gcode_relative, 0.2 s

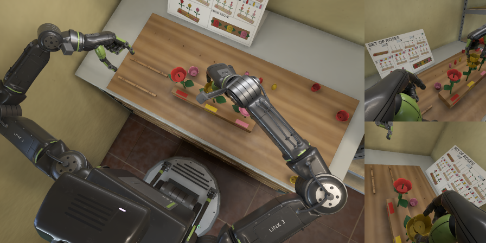R 479 11 229, -15 15 -98, 70 71 0, 23, tips 14 20 124, 15 72 125, 6 44 69, -10 41 62, -21 40 56. L 417 317 269, -11 -53 -84, -95 30 -7, 45, tips 15 -6 124, 15 -87 126, 7 -44 74, -10 -40 66, -21 -40 59. Base. Camera 231 -142 1017, 12 22 -97, 49 -86 -14

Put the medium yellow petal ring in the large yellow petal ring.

T1 G91 G1 X0.2 Y0.1 Z-5.4 A0.0 B0.0 C0.0 S8.6
T2 G91 G1 X0.0 Y0.0 Z0.0 A0.0 B0.0 C0.0 S44.7
